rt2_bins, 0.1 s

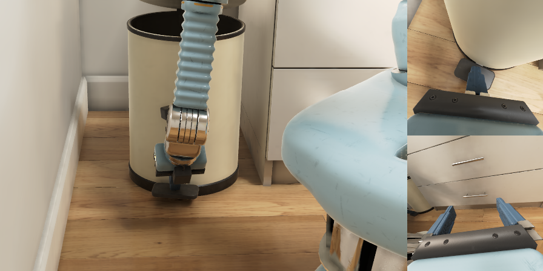R 407 -39 299, 55 83 -14, 83 -55 0, 94. L 75 671 51, 38 46 -80, 78 -63 0, 0. Camera -858 -163 668, 72 59 -38, 64 -77 3

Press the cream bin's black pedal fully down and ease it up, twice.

0 128 128 128 128 128 128 0 127 128 125 128 128 128 255
